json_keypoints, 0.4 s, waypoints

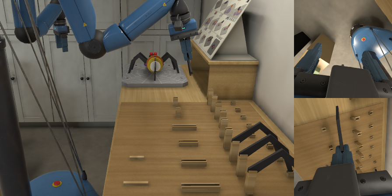R 488 -370 219, 23 -9 -97, 79 -56 24, 5. L 270 420 126, 0 1 -100, 0 -100 -1, 94. Base. Camera -185 -1131 470, 51 77 -38, 84 -55 1
{"right": {"points": [461.0, -359.1, 335.0, 478.5, -362.9, 215.6, 498.5, -377.1, 221.7]}, "left": {"points": [270.1, 419.2, 246.1, 270.3, 363.0, 125.8, 270.4, 477.0, 126.5]}, "base": [0.0, 0.0, 0.000]}

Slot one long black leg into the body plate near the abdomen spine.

{"right": {"points": [472.2, -257.6, 336.5, 494.2, -262.0, 218.2, 513.6, -259.4, 223.4]}, "left": {"points": [269.9, 419.2, 246.2, 270.2, 362.9, 125.9, 270.3, 476.9, 126.6]}, "base": [-0.1, -0.1, 0.000]}
